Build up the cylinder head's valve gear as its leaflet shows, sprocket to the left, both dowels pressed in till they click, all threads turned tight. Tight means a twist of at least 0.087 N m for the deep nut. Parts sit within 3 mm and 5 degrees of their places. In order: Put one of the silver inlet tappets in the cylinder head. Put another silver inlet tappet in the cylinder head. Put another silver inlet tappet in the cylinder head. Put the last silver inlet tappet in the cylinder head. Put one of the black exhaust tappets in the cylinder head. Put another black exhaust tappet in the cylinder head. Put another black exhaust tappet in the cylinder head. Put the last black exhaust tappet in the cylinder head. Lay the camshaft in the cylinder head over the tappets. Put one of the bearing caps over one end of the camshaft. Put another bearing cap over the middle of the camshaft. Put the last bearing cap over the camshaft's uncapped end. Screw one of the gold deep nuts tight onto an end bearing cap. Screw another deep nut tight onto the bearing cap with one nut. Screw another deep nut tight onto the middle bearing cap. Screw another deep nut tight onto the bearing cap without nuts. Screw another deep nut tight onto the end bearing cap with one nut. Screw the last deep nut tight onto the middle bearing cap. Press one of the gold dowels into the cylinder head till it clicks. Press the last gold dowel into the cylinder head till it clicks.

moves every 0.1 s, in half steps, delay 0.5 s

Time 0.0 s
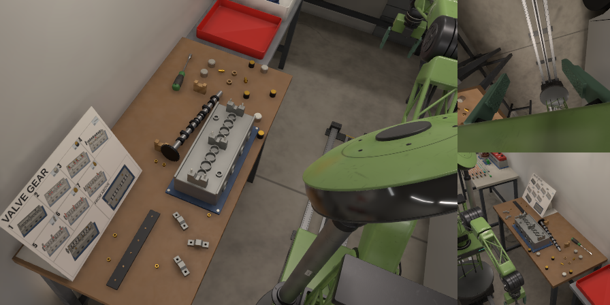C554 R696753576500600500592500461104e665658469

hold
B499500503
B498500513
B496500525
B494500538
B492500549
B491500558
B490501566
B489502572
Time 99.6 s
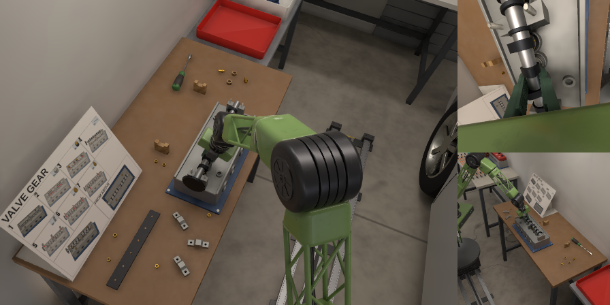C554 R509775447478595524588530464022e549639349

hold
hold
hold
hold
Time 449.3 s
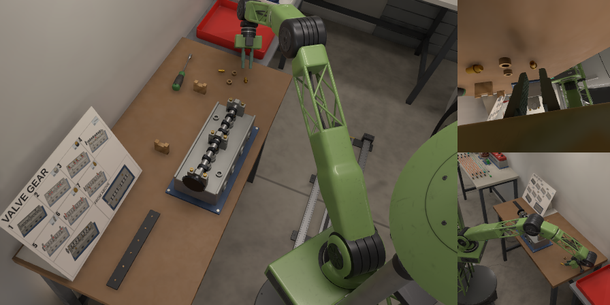C554 R549793574502569428600500503021e580701519

R499518482
R498520480
R499520479
R500520480
R501518483
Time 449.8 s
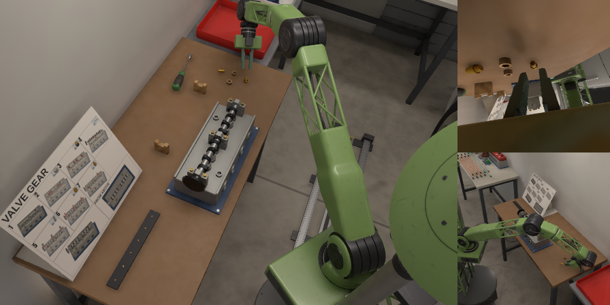C554 R549794572502569428600500503021e579700518

R501516486500500500479
R500506490
hold
hold
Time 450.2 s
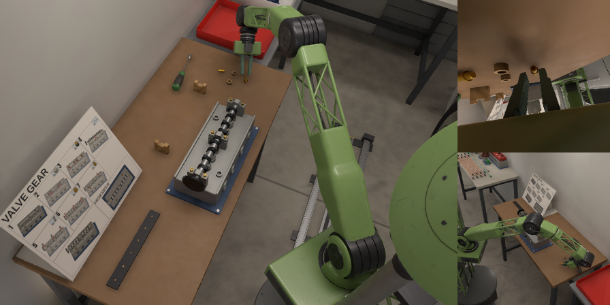C554 R549799568502569428600500503021e579698517

hold
R500496500
R500490500
R498478499502500501500
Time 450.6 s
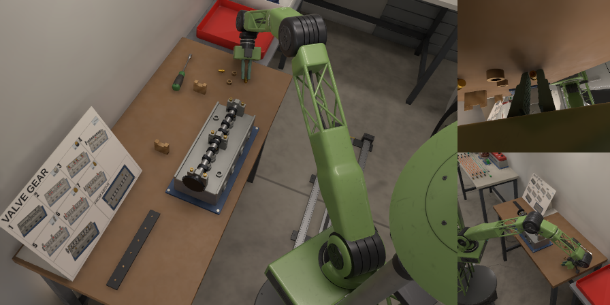C554 R549801565502569428600500503012e578698517

R496468495504504501500
R486462482513514500500
R476464469522526497500
R469464455531536496500
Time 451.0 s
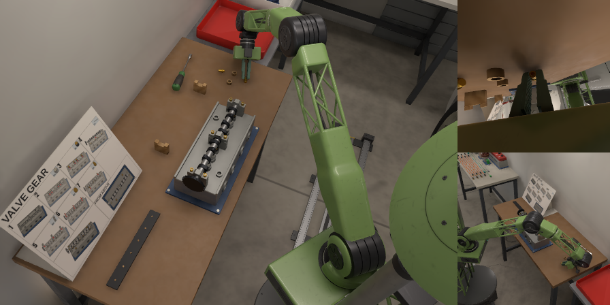C554 R549800565502569428600500503011e579697516

R466468453535540494500
R465464450536542493500
R465464450537544488500
R468460447538544484500
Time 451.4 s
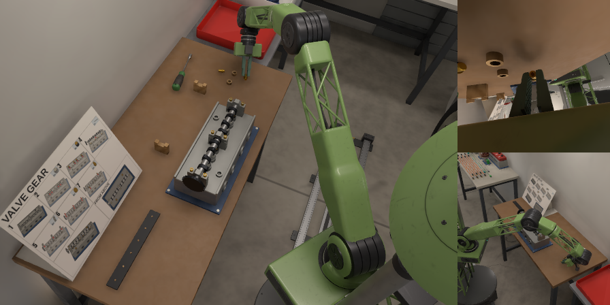C554 R547794563497574433600500495011e580685509

R467460444538546481500
R470460444536546477500
R475462450530542478500
R479466456526538477500
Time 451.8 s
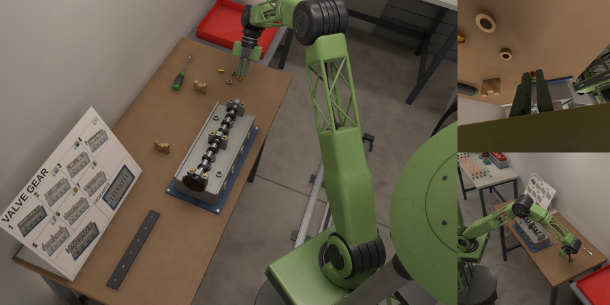C554 R539787552485589457594500465011e582660488

R482466455521536476500
R483466454520536475500
R484468455517536475500
R484468452515536474500
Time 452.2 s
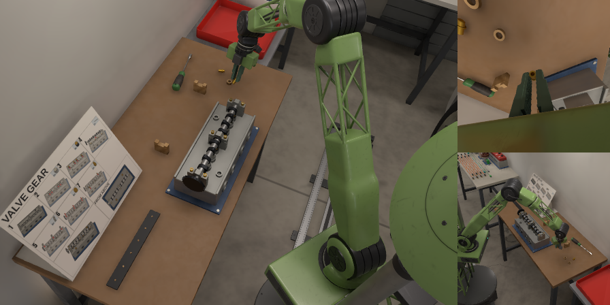C554 R533778540489599487577500436011e579642465

R484464449513536470500
R483462444513538467500
R482464438511542463500
R481468430509546459500
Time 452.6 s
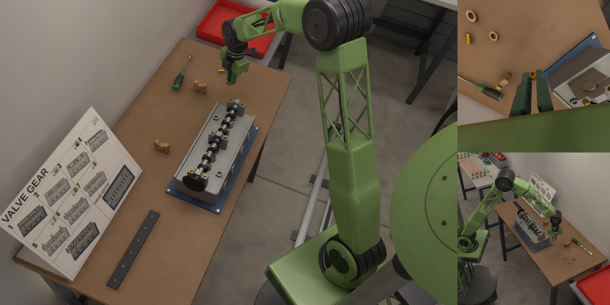C554 R529771530506600504556500417011e574636450

R480494428505546458500
R478524430504546460500
R482544435498542463500
R483548441496536469500
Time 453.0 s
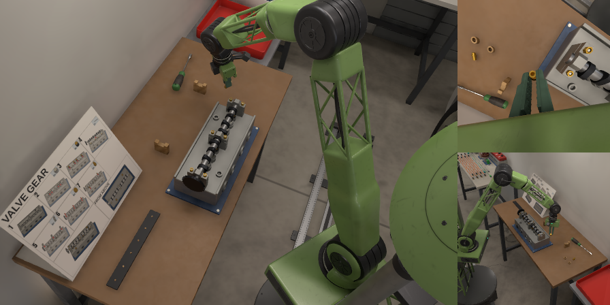C554 R526763519529595510531500405011e566634441

R487542455496528476500
R490530467495520484500
R495518481497512490500
R499510492498504496500
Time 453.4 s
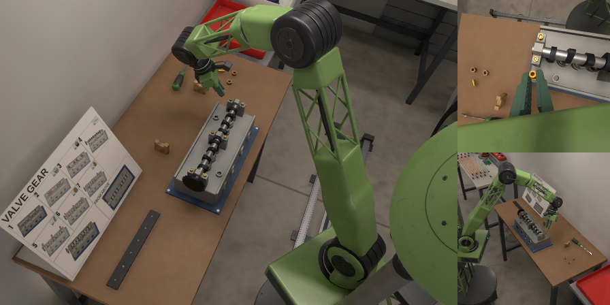C554 R521764504557582500498501400011e550642442

R500504497498502499500
hold
hold
hold
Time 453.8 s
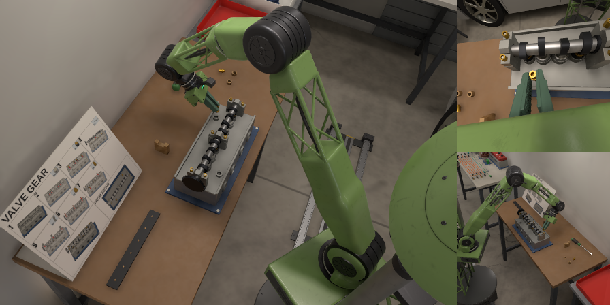C554 R519771495568572486480500402011e541650447

hold
R500502500
R500506500
R500510500
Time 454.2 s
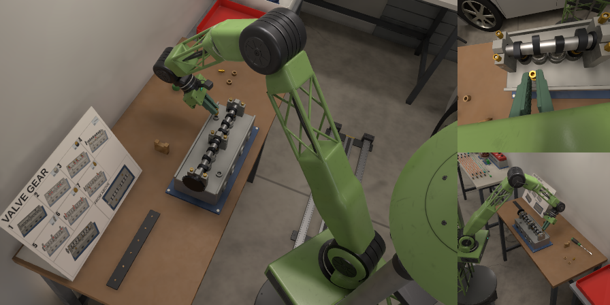C554 R519772494569571485478500402011e540650447

R502512501498500499500
R502514501
R499516502
R500514500499500502500
R500512500
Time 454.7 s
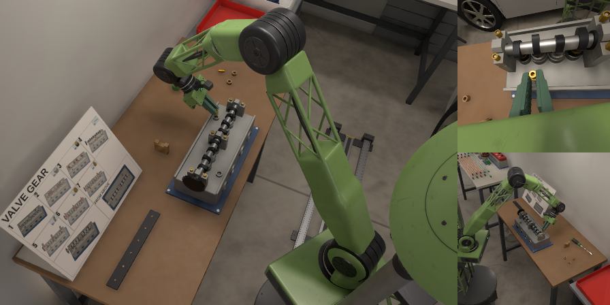C554 R519773494569571485478500402011e540651448

R500514500
R501518498
R503520500
R504520498
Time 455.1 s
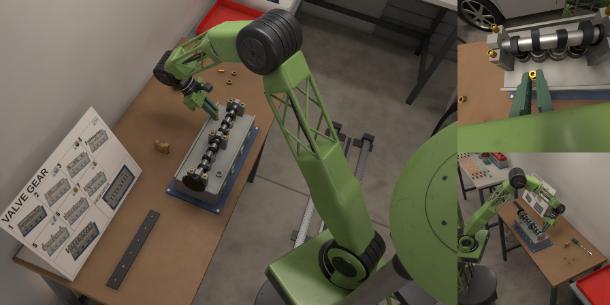C554 R519776494569570484478499402011e538653449

R504518498
R506522499
hold
hold
